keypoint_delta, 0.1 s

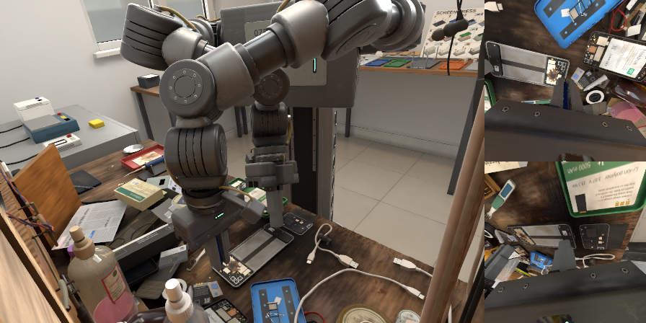R 26 392 467, -2 87 -50, 73 35 59, 0. L -82 375 362, 0 100 0, -73 0 -68, 8. Base. Camera 425, -5 47 88, 99 11 0

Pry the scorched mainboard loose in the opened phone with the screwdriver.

R500513500500500500500500500 L499509501506500505495500494
